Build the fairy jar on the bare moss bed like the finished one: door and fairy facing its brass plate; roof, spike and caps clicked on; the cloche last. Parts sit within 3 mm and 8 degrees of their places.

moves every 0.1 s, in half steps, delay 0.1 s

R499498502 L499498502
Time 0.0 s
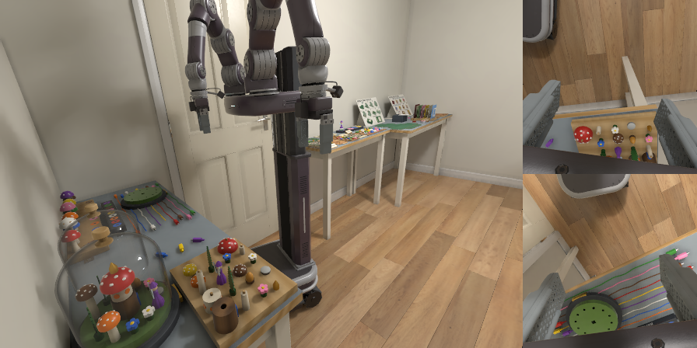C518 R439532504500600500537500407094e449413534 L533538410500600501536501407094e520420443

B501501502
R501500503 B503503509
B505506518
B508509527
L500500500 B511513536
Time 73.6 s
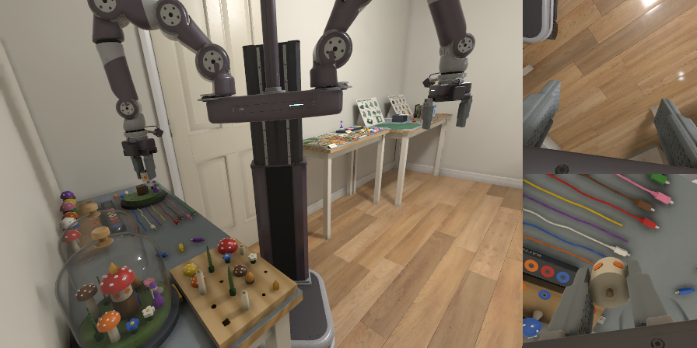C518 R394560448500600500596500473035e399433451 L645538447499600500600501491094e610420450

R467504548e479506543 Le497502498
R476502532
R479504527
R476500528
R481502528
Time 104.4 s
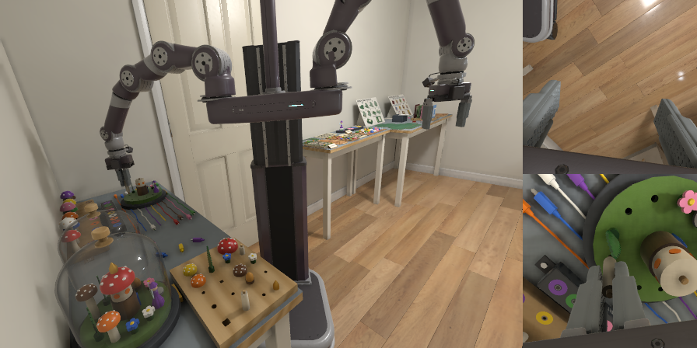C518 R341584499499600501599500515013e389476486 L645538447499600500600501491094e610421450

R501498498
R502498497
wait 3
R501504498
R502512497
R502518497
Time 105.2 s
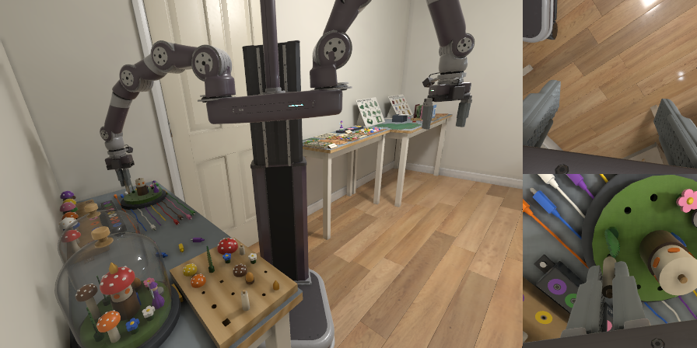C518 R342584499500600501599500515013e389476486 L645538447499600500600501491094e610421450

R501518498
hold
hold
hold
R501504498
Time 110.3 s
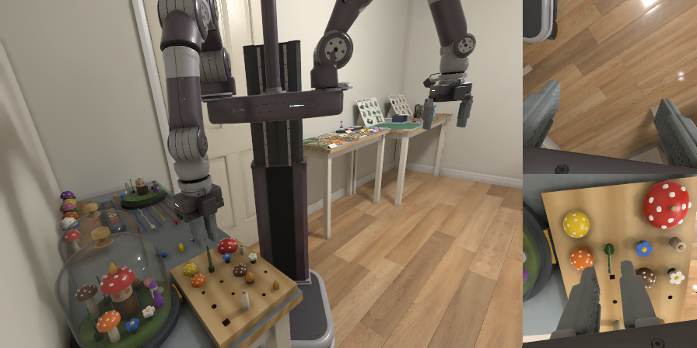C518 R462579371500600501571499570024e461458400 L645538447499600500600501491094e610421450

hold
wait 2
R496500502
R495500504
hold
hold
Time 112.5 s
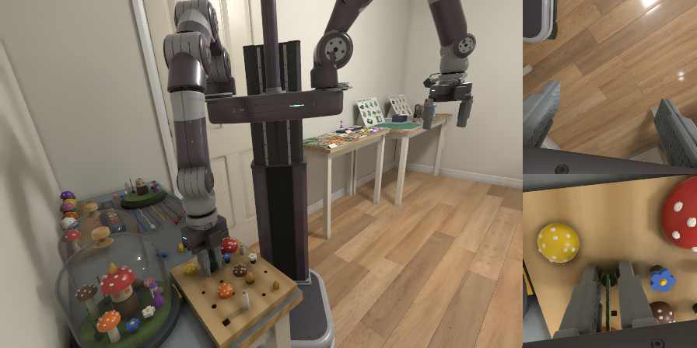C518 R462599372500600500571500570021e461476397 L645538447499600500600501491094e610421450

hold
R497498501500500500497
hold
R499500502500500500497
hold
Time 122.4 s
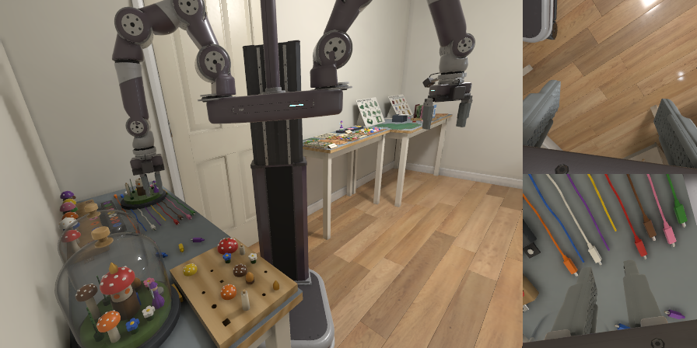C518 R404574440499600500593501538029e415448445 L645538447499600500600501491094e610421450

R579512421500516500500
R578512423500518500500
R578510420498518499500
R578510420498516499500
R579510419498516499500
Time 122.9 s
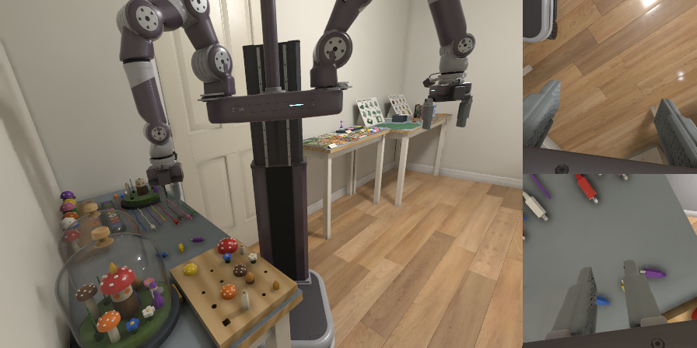C518 R426578420499600501597501522029e430451425 L645538447499600500600501491094e610420450

R577510418498516496500
R578510416498516496500
R579510419499518497500
R580510420498518499500
R580510420497516498500
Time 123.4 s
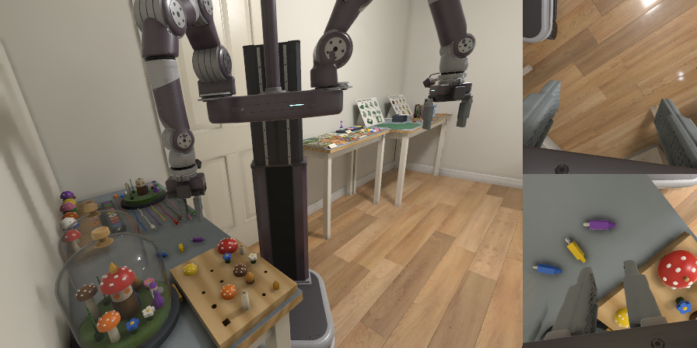C518 R447581401499600501600501507029e449454407 L645538447499600500600501491094e610420450

R577512422498516496500
R571514428499514497500
R559520440499512497500
R545528452499510497500
R528530468
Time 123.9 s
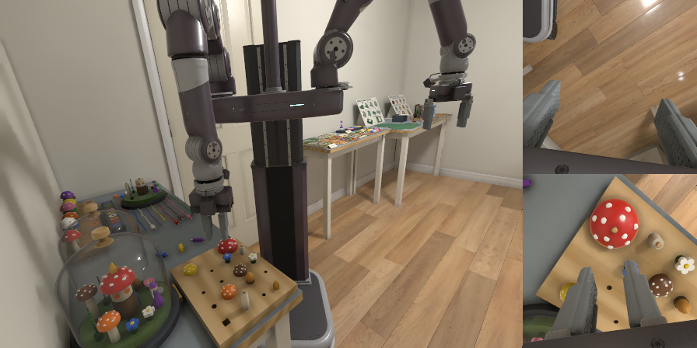C518 R467585383499600501600501494029e466458390 L645538447499600500600501491094e610420450

R514528480498502499500
R506516490498502499500
hold
R499500497
hold
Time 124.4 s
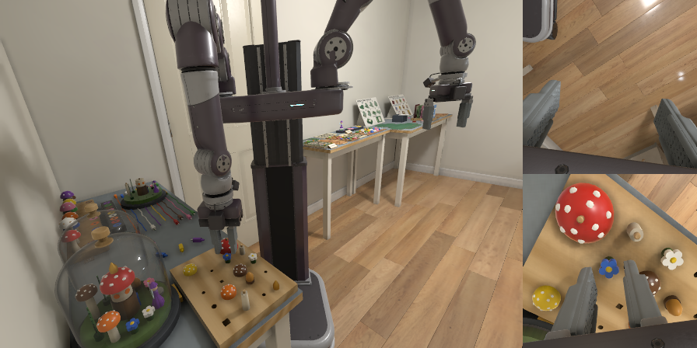C518 R471591379499600501600501490029e470464386 L645538447499600500600501491094e610420450

hold
hold
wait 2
R498498503
hold
hold
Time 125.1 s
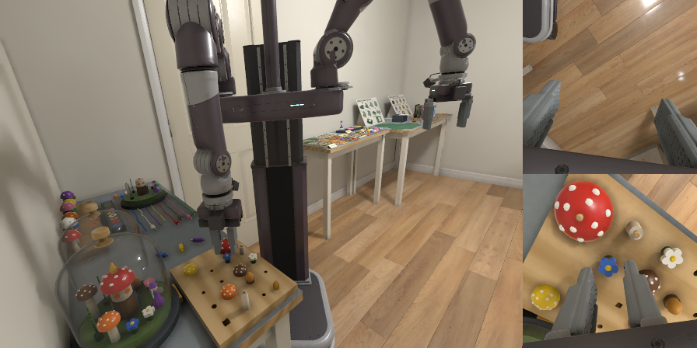C518 R471591379500600501600501490029e469464386 L645538447499600500600501491094e610420450

hold
R496516502
R495532504498500499500
R496534502
R499524502
R499512502
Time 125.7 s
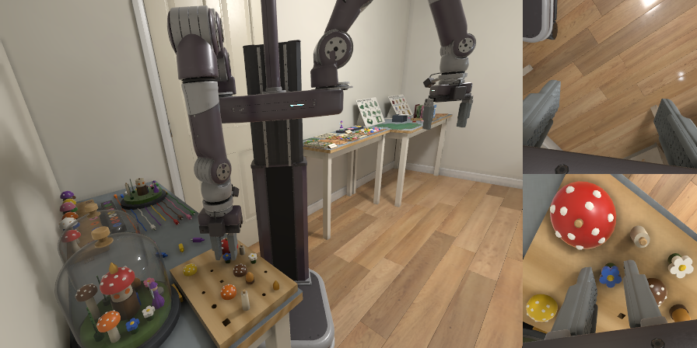C518 R471596379500600500600500490029e469469387 L645538447499600500600501491094e610420450

hold
hold
R499500502500500500497
R499500502500500500497
R499498502500500500497
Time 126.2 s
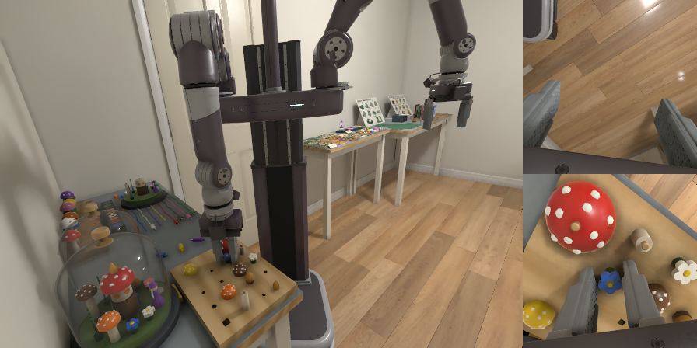C518 R471598379500600501600500490026e469471388 L645538447499600500600501491094e610420450

R498498499500500500497
R497498501500500500497
R499498502500500500497
R498500503500500500497
R498500503
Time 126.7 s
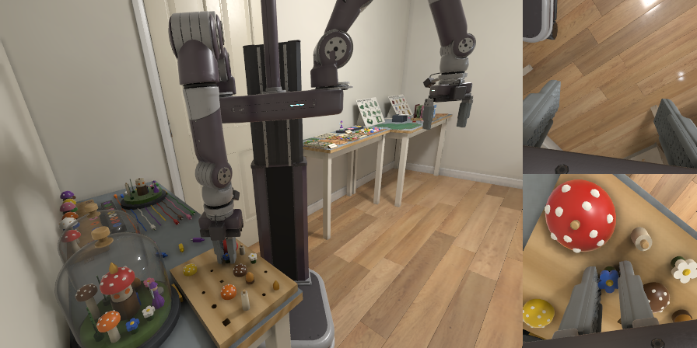C518 R471598379500600500600500490021e469471387 L645538447499600500600501491094e610420450

R498500503500500500497
R499500502500500500497
R499500502500500500497
R499500502500500500497
R499500502499500497497
R499500502499500497497
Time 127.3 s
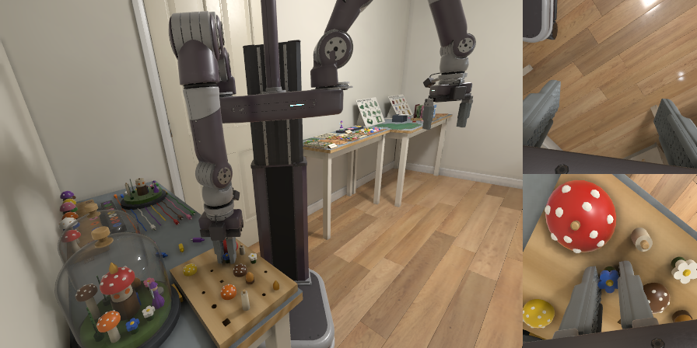C518 R471598379499600501600501490021e469471387 L645538447499600500600501491094e610420450

R499500502500500500500
hold
R497500501500500500497
R497500501500500500497
R497500501500500500497
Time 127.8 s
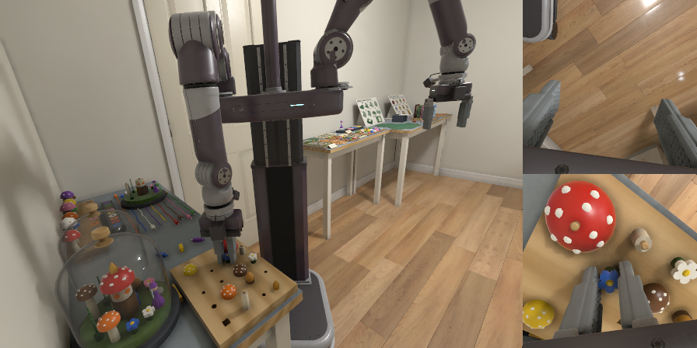C518 R471598379500600501600500490021e469471387 L645538447499600500600501491094e610420450

R499500502500500500497
R499500502500500500497
R499500502500500500497
R499500502500500500497
R499500502498500499497
R499500502498500499497
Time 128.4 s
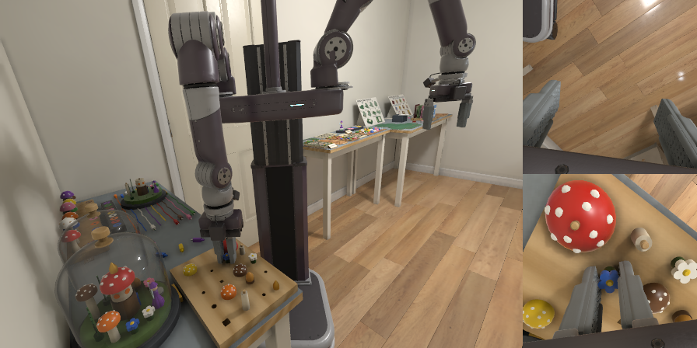C518 R471598379500600501600500490021e469471387 L645538447499600500600501491094e610420450

Re500502512
Re499504521
Re497506533
R497500501e500500496
Re500500496
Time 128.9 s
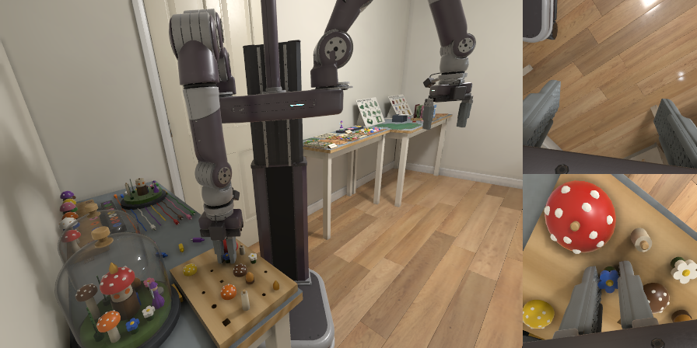C518 R471598379500600500600500490021e469471388 L645538447499600500600501491094e610420450

Re501500498
R499500502500500500497e500500500
R499500502500500500497e502502501
R499496502500500500497e502498501
R499480502500500500497e493504598 Le504500500
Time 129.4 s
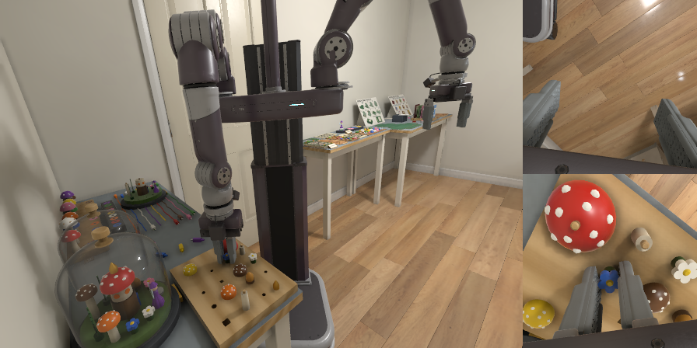C518 R471598379500600500600500490021e469471387 L645538447499600500600501491094e610420450

R499458502
R485424510
R480410514
R481422517
R473438521
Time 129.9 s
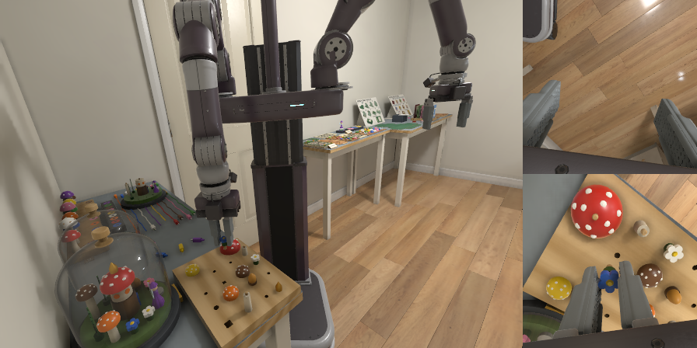C518 R470583380500600499600500490021e467462402 L645538447499600500600501491094e611420450

R456458539
R437474555
R423484571
R415490577
R413492581
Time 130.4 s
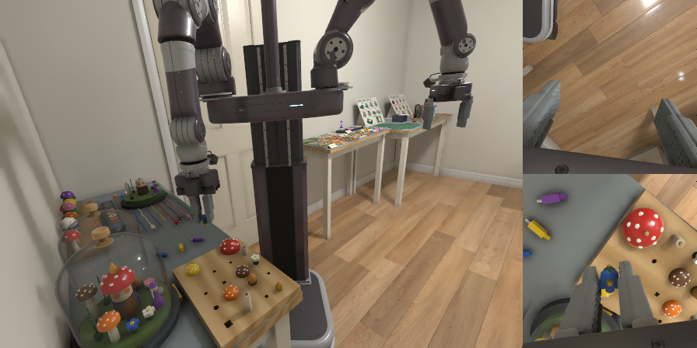C518 R455574392500600500600500490021e458450408 L645538447499600500600501491094e611420450

R414492582
R416492583
R416492583
R417492581
R414490582
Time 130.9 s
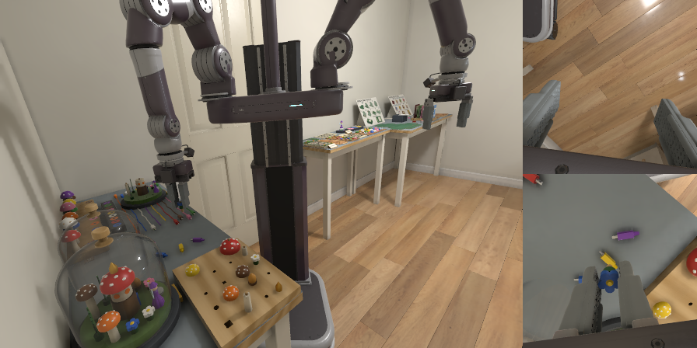C518 R433573413501600500600499490021e437446417 L645538447499600500600501491094e611420450

R414488582
R418490584503502502500
R418490584e468496588
R418488584e463496582
R420488583 Le496502500
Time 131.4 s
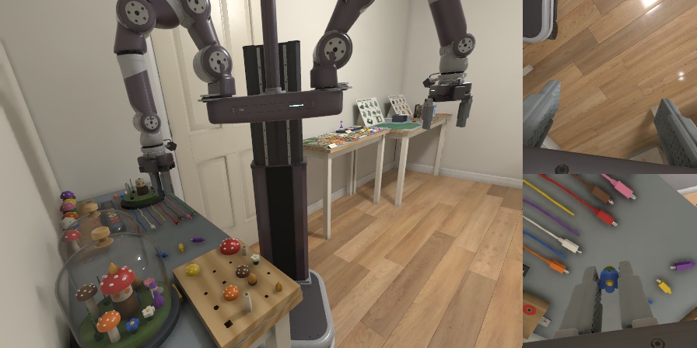C518 R412571435500600500599500489021e420444438 L645538447499600500600501491094e611420450

R419490585
R420490587
R420488587
R422490588
R424490589
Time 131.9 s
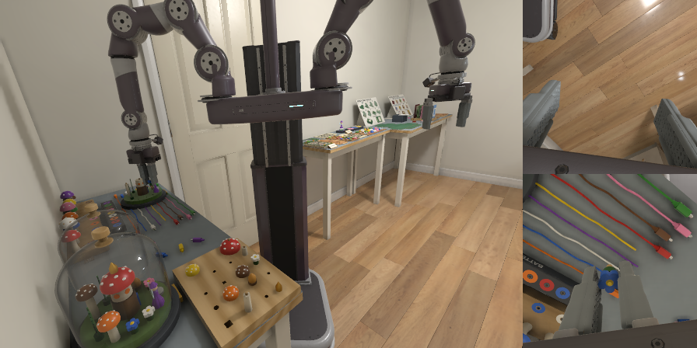C518 R391569457500600500599500489021e406443457 L645538447499600500600501491094e610420450

R427490592
R430490591
R435494587
R440498578
R452510562
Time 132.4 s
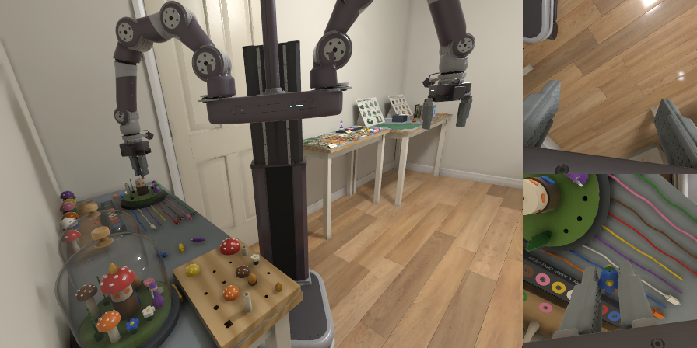C518 R373567480500600500599500489021e401445474 L645538447499600500600501491094e610420450

R462524547502502501500
R477550531
R488570516
R494576506
R498570499
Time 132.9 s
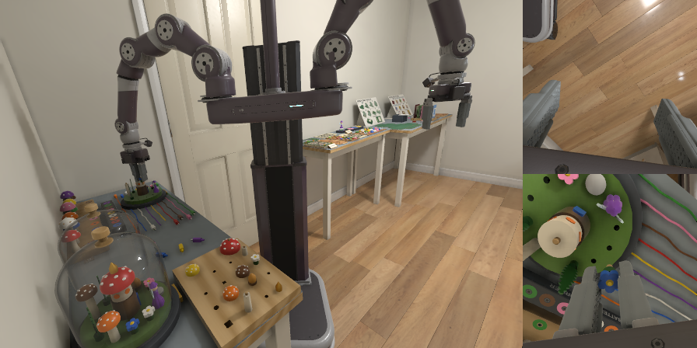C518 R365578490501600500599499488021e396457482 L645538447499600500600501491094e610420450

R499556497
R501538498
R501518498
R501506498
hold
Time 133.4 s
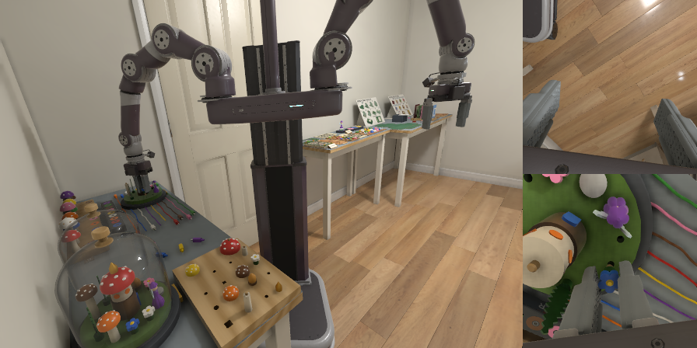C518 R365589490500600501599500488021e394469482 L645538447499600500600501491094e610420450

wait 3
R502500497
hold
R502498497
hold
hold
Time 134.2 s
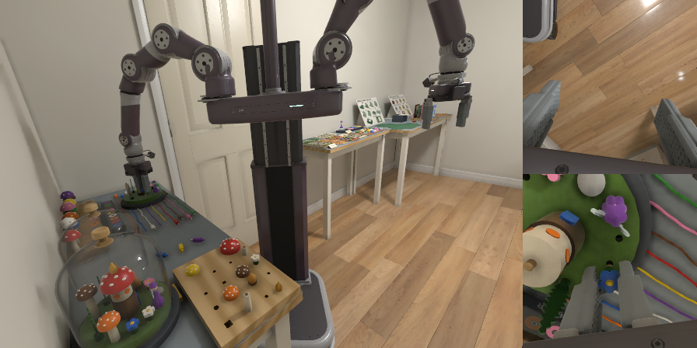C518 R366590489500600501599500488021e394469482 L645538447499600500600501491094e610420450

hold
R499508497
R498514499
R500516500
R500512500
R501508498
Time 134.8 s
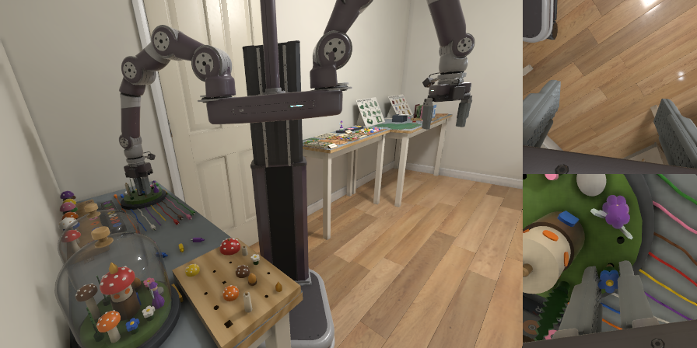C518 R365592489500600501599500489021e394471482 L645538447499600500600501491094e610420450

hold
hold
R501506498
R501512498500500500510
R501510498500500500508
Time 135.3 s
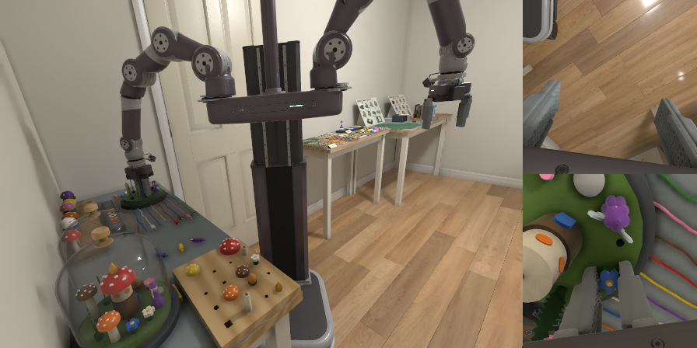C518 R365594489500600501599500489021e394473482 L645538447499600500600501491094e610420450

hold
hold
R500496500
R500480500
R501458498
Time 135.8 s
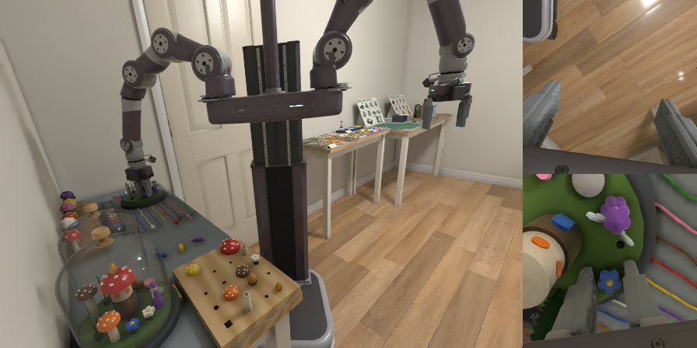C518 R366594489500600501599500489029e394474482 L645538447499600500600501491094e610420450

R502434497
R502420497
R505420491
R513430482500502500500
R528452465500506500500
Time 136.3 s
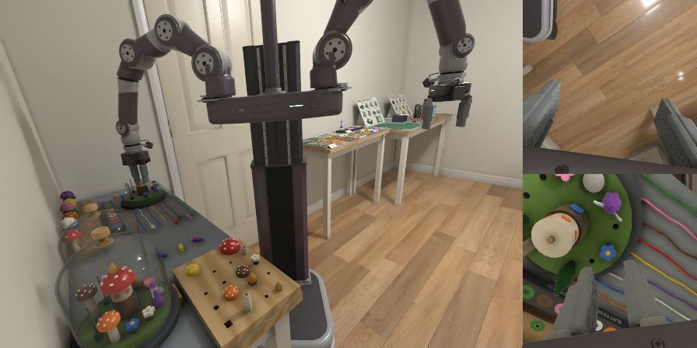C518 R366576488499600501599501488029e396458481 L645538447499600500600501491094e610420450

R541474447501510498500
R556490429499514497500
R563500417498516499500
R569504411498516499500
R573506408500516500500
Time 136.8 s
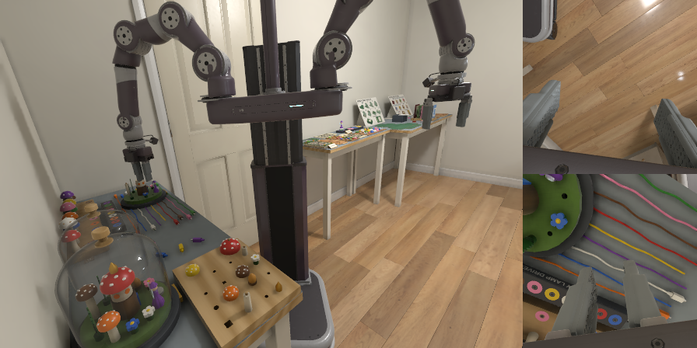C518 R380572472500600501597501477029e400448472 L645538447500600500600501491094e610420450

R573506408500516500500
R573506408498516499497
R573506408498516499497
R572508410498516499497
R573508408500516500500
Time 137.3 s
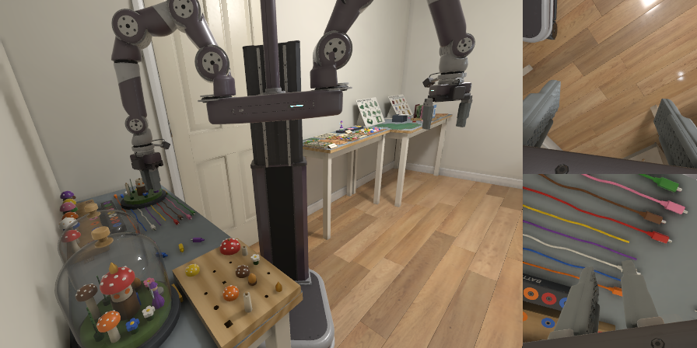C518 R399573448500600501593501463023e410447453 L645538447500600500600501491094e610420450

R575508409500516500500
R574508411500516500500
R573508413502518501500
R569506408501518498500
R566504404498516499500
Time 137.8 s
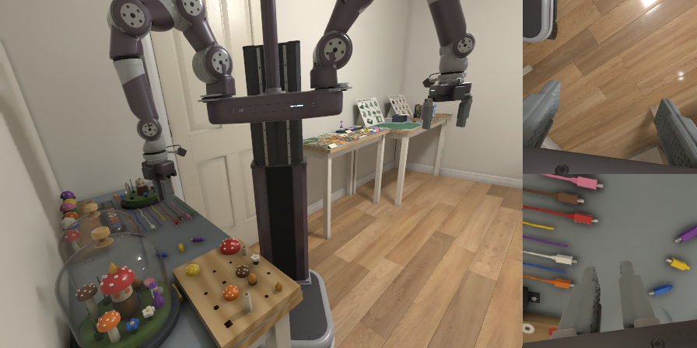C518 R419575426499600502586502449023e419448429 L645538447499600500600501491094e610420450

R570504406498516499500
R570504406497516498500
R568504405497516498500
R568502405497516498500
R568504405499516497500
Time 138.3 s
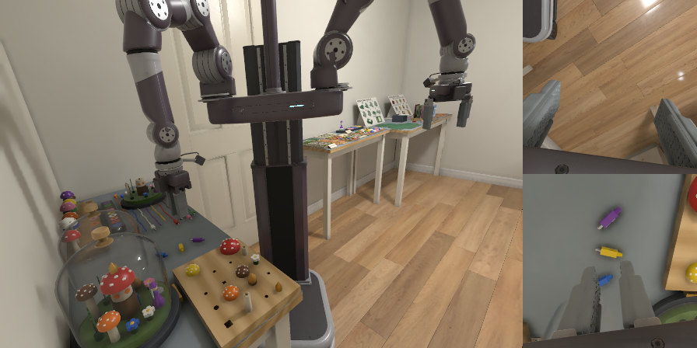C518 R438577402499600502578502437023e438449409 L645538447499600500600501491094e610420450

R570504406499516497500
R570506406498516499500
R571504405497518498500
R570504406497518498500
R571504405498516499500e562548565 Le497502501
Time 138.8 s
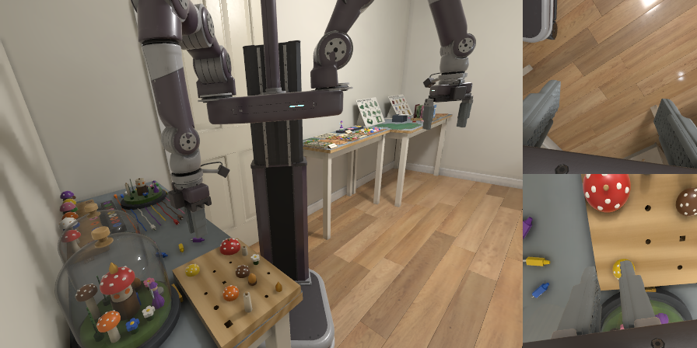C518 R457578379500600501567501426023e455451388 L645538447499600500600501491094e610420450

R570504402503516499500
R571500400504518505500
R568498401502520508500
R563514417501518503500
R553524431498512499500
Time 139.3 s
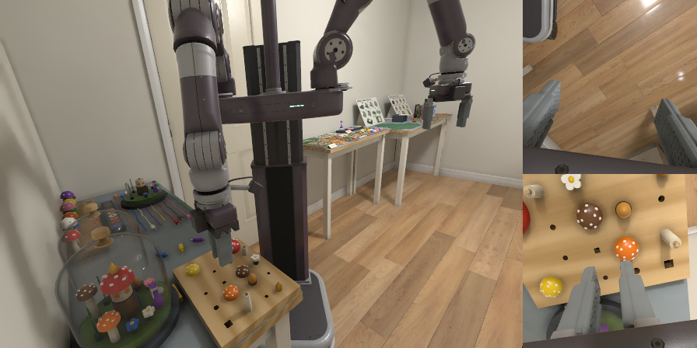C518 R476580355499600502556502417023e469462390 L645538447499600500600501491094e610421450

R540526445497510498500
R531522460497508498500
R521516473
R511510486498502499500
hold
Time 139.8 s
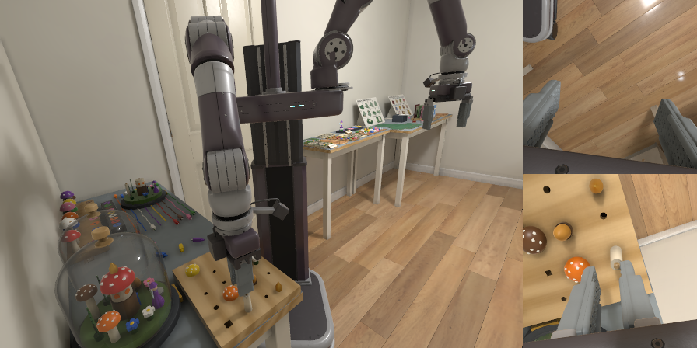C518 R485586344499600501549501413023e475475388 L645538447499600500600501491094e609420450

R499500502e492548544 Le503500499
hold
hold
hold
hold
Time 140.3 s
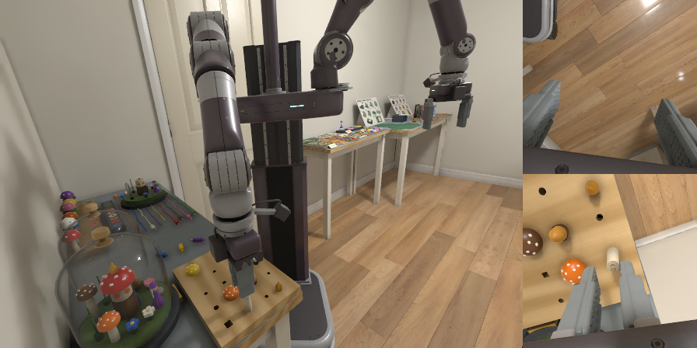C518 R485586344500600501549501413023e475482393 L645538447499600500600501491094e610420450

hold
hold
R498498503
R497498505
hold
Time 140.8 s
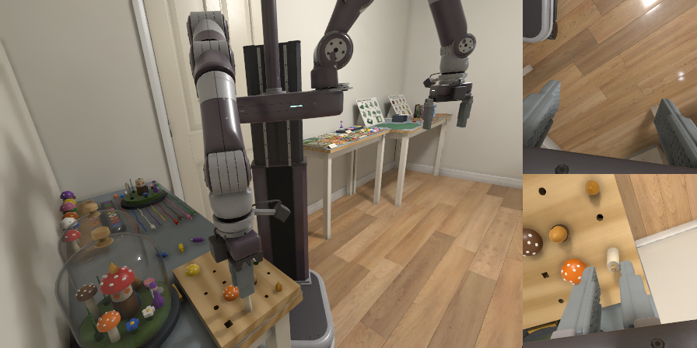C518 R485586344500600501549501413023e475482393 L645538447499600500600501491094e610420450

hold
hold
R500486500
R502480501
R504492498
R504512498500502500500
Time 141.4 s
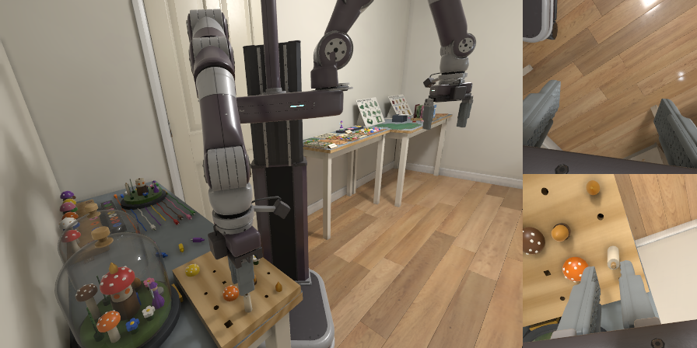C518 R485584344500600501549501413023e475480394 L645538447499600500600501491094e610420450

R504514498
hold
R499498502498500499500
hold
hold
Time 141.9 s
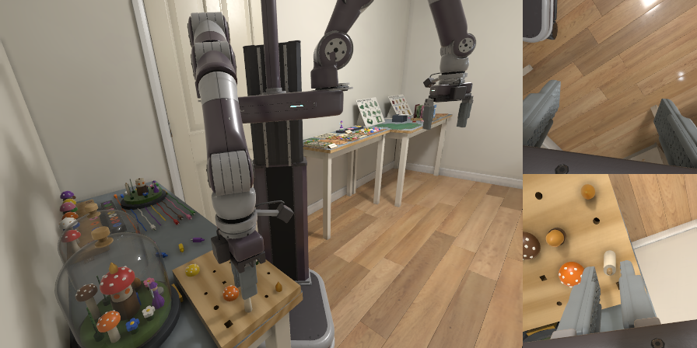C518 R486586343500600501548501413023e475482393 L645538447499600500600501491094e610420450

R497512501
R498526499
R498534499
R497534501
R498528503
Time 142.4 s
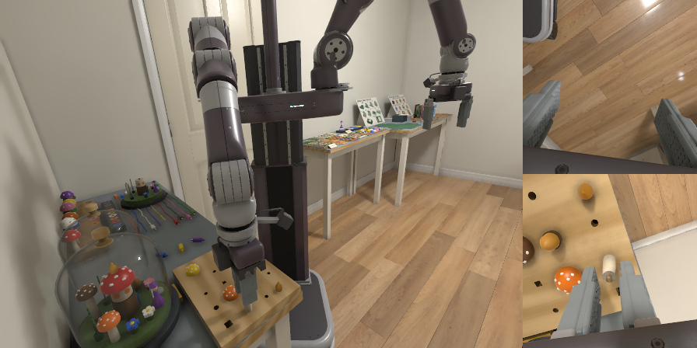C518 R486591343500600501548501413023e475487393 L645538447499600500600501491094e610420450

R499518502
R499508502
hold
hold
R499498502498500499493
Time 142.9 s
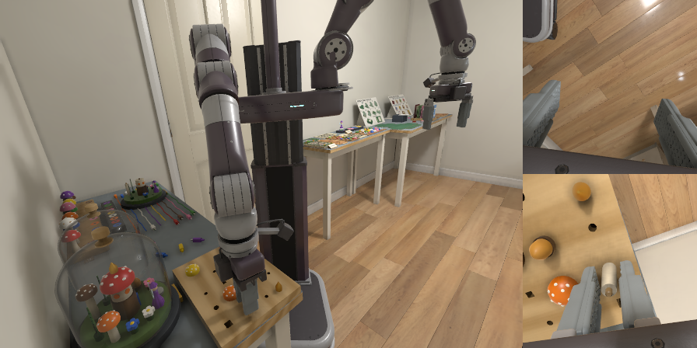C518 R486596343500600501548501413023e475492393 L645538447499600500600501491094e610420450

hold
R499498502500500500494
hold
R499498502500500500495
hold
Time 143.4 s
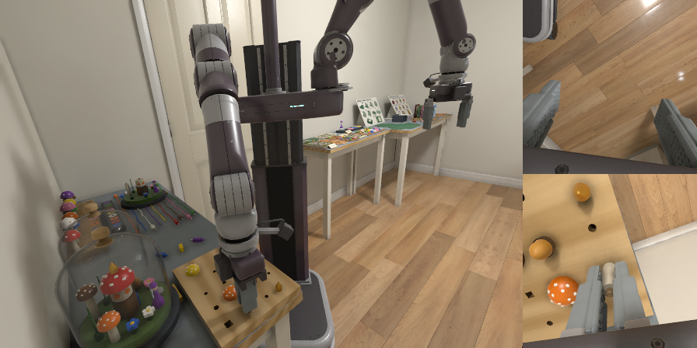C518 R486596343500600500548500413013e475492393 L645538447499600500600501491094e610420450

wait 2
R496480502
R495458504
R491440511
R482434522
R467446541
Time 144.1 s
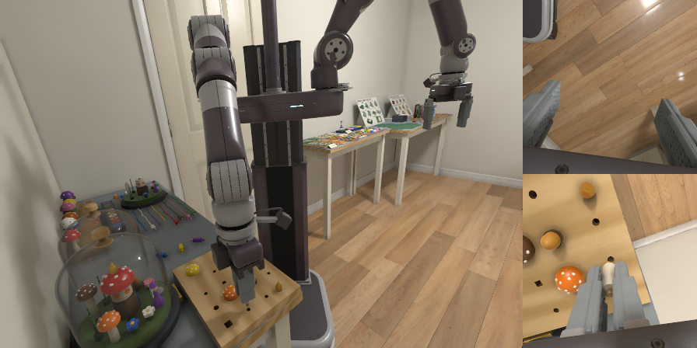C518 R486588343500600500548500413013e475483393 L645538447499600500600501491094e610420450

R450462561
R434474575
R427480584
R424486589
R424488589
